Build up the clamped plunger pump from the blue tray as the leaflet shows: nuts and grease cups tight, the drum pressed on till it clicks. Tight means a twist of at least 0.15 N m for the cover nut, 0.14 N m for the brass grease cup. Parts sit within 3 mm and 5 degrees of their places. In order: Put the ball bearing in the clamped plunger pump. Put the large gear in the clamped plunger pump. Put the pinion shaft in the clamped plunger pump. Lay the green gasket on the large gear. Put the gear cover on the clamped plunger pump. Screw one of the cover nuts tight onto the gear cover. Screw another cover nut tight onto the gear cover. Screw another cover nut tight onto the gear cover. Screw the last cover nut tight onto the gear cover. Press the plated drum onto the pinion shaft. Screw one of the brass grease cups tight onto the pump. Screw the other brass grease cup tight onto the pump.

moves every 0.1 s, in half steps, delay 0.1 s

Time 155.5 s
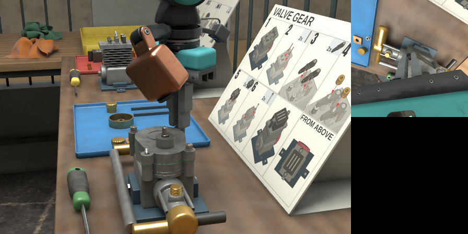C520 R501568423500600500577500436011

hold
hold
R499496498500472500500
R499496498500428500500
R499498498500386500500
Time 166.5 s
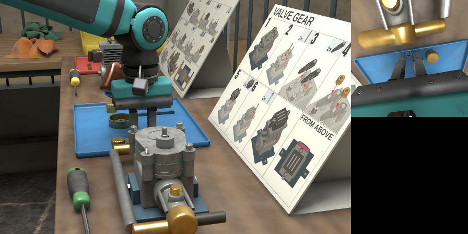C520 R483591457500600500404500472022

hold
hold
R499498498502500501479
hold
hold
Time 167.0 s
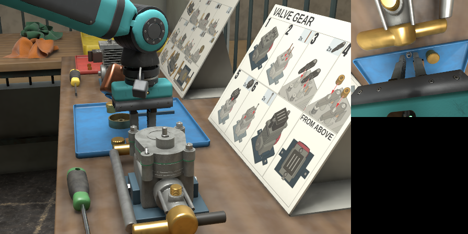C520 R483592457500600500404500472011

R498498499500500500500
hold
hold
hold
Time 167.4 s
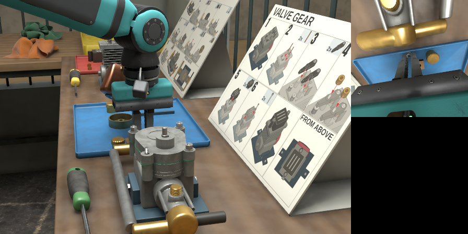C520 R483592457500600500404500472010

R498470499
R499440498
R500402494500498500500
R500380485500494500500
R501378461500482500500
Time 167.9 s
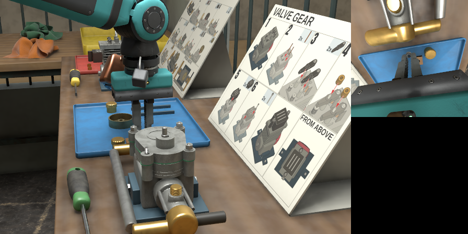C520 R483585457500600500404500472010

R504390432500470500500
R506420399500456500500
R508446377498446499500
R508470363498440499500
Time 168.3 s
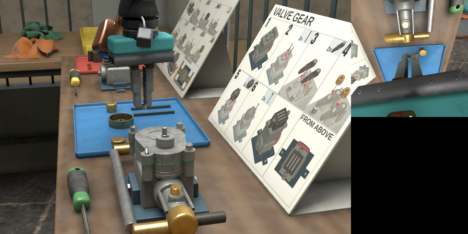C520 R484566448500600501409500459010

R508480358497438501500
R510484357497438501500
R510484358497436500500
R509486358497436500500
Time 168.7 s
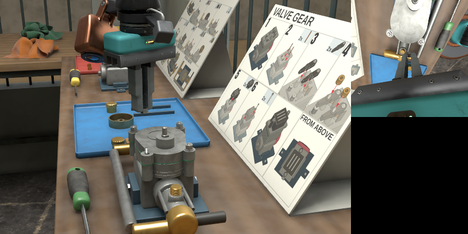C520 R486562426500600501428501431010

R508488362499438498500
R507504385497450500500
R505518416496464498500
R501522453
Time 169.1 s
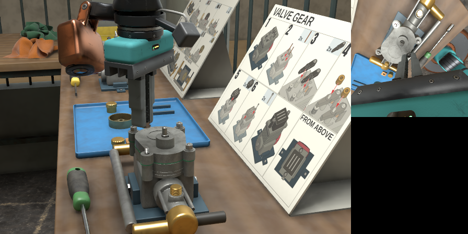C520 R487560404500600502456501410010

R499514478497490499500
hold
hold
hold
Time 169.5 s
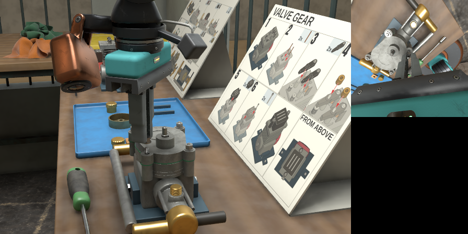C520 R488563398500600500464500407009

R499506498
R499514498
R499520498
R498520501
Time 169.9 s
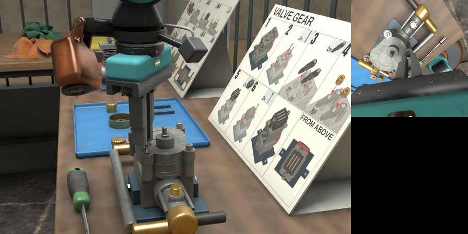C520 R488565398500600500464500407009

R498512501
hold
hold
R501502502500544500500
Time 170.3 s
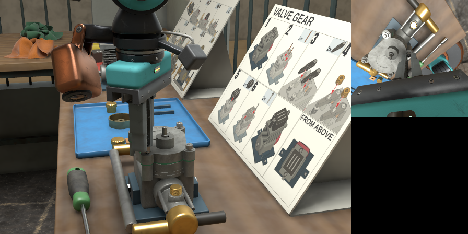C520 R488566398500600500464500407009

R501502504500588500500
R502502506500628500500
R505502504500642500500
R506502503501646499500
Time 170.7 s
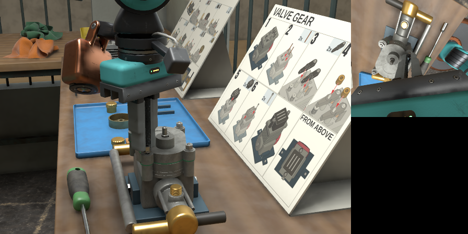C520 R488567399500600500426499433009

R506502502501648498500
R506502501501648498500
R506502499500648498500
R506502498500648500500
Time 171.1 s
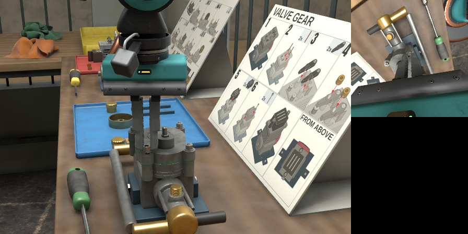C520 R489567399500600500400500509009

R505502495500648500500
R504502494500648500500
R503502493499648498500
R501502493499648499500
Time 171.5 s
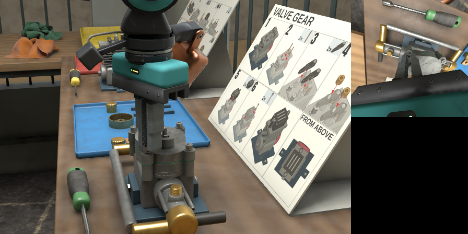C520 R491567399499600500440499580009

R500502493498648499500
R499502491500648500500
R497502492500648500500
R495502492500650500500
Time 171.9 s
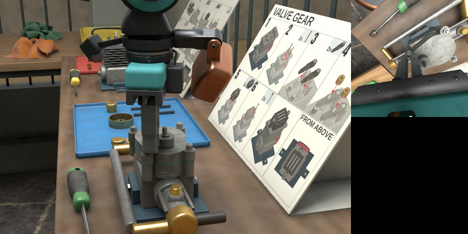C520 R491567398500600501518500598009

R494502493498650501500
R493502495498648501500
R492502497498648501500
R491500498499648502500
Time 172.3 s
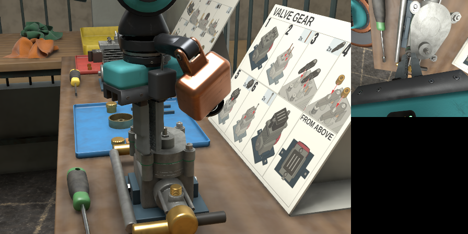C520 R490567396500600500585500553009

R491500500500648500500
R491500502500648500500
R492500502500646500500
R492500503500644500500
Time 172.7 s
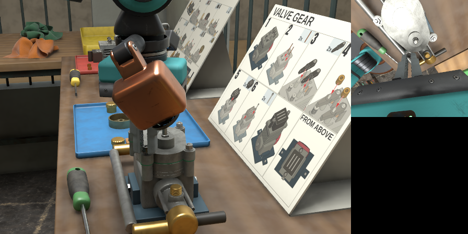C520 R489567396500600500596500473009

R493500503501616502500
R495500503501572502500
hold
R497500500500510500500
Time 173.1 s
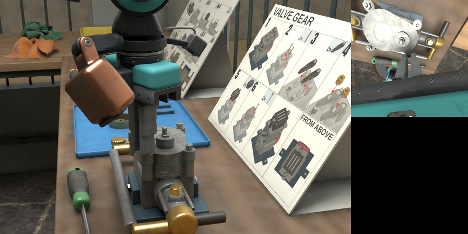C520 R488567397500600500564500423009

hold
hold
hold
R498500499500500500510
R498500499500500500508
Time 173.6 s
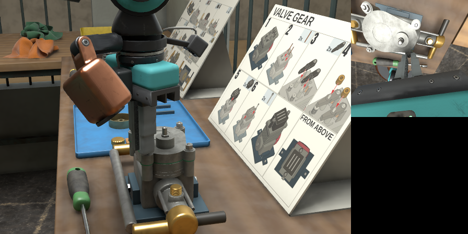C520 R488567397500600500563500422009

hold
hold
R499498502500490500500
R500498503500450500500
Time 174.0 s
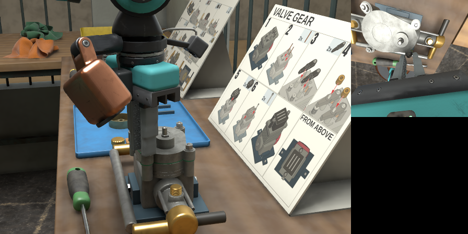C520 R488567397500600500563500422017

R503498505500404500500
R504498504500370500500
R505496503500358500500
R504496503500354500500
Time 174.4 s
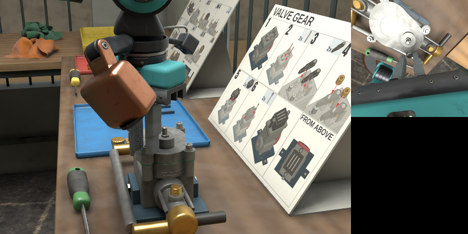C520 R489567397500600500588500453017

R501496502500354500500
R498498502500352500500
R498498500500352498500
R498498499501352498500
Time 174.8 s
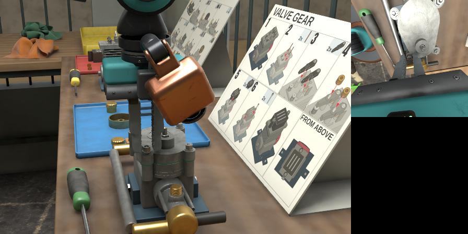C520 R489567398499600500594501533017

R498498499501354498500
R497498500500354500500
R498498501500354500500
R498498501500352500500
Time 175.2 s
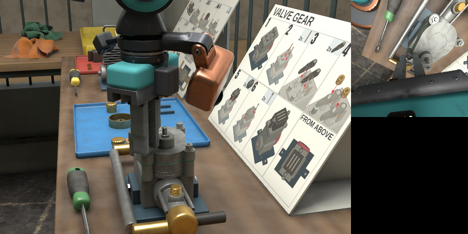C520 R489567398500600500539500592017

R498498500500352500500
R498498498502354500500
R498498500502354500500
R498498499502354501500
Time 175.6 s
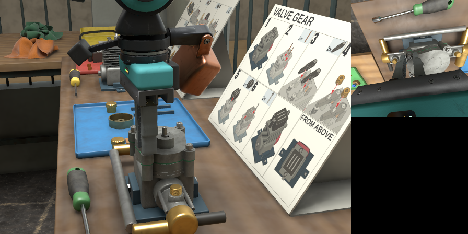C520 R489567398500600500458501591017

R498498499500352500500
R499498498500352500500
R499498498500354500500
R498498501500354500500
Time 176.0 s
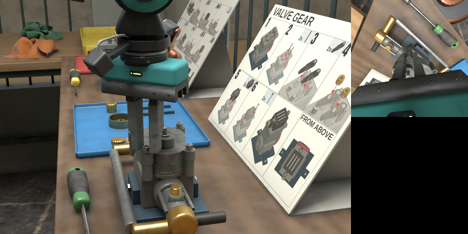C520 R489567398500600500405500530017

R498498500500354500500
R498498500500352500500
R498498499500352500500
R498498499500358500500
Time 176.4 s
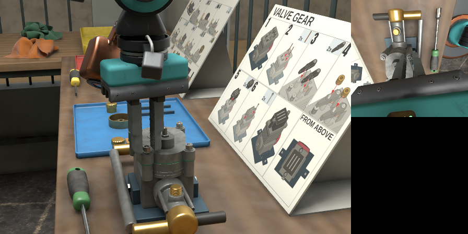C520 R489567398500600500413500450017

R499498499500396500500
R500498500498440501483
R498498501
hold
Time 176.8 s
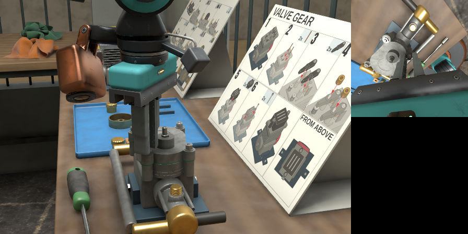C520 R489567398500600501462501408010

R498498501499500498500
R498498501499506498500
R498498501500542500500
R498498501500588500500
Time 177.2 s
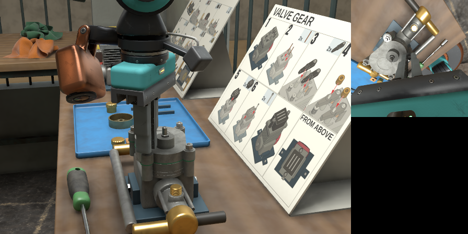C520 R489567398500600500464500407009

R498498501500624500500
R497498499502640499500
R497498500501644499500
R497498500501646498500
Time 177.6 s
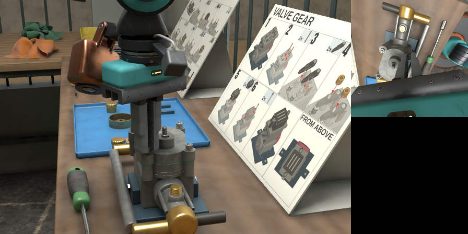C520 R489567398500600499419499441009

R498498499500648500500
R498498500500648500500
R498498500500648500500
R498498500500646498500
